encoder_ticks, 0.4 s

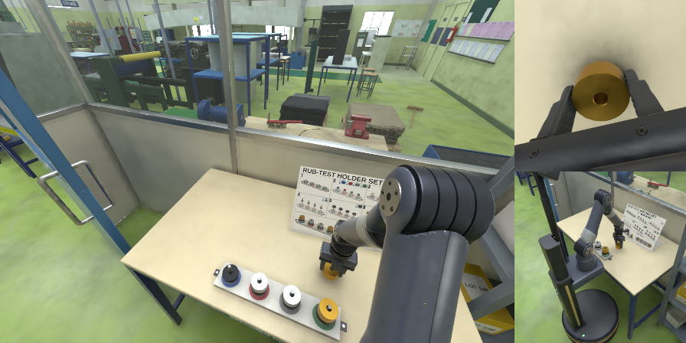R joints -9 42 104 0 34 9, 439 57 37, -1 0 -100, -1 -100 0, 55. Torso joints 533. Base. Camera 22 185 753, 74 29 -61, 37 -93 0
1950,2530,3233,2046,2434,2152,55,533,0,0,2048

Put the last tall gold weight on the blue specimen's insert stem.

1796,2452,3258,2048,2486,2304,46,534,0,0,2048
